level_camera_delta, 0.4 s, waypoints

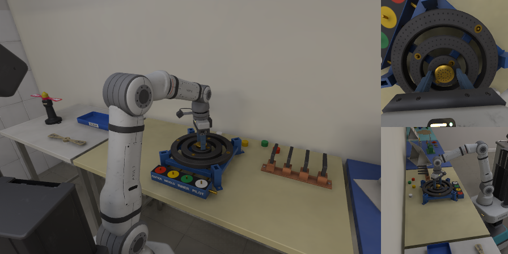R 29 472 815, 0 100 0, -18 0 98, 59. Base. Camera 560, -2 43 90, 100 4 0

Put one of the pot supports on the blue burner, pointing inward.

R551465485500482500474 B500500500
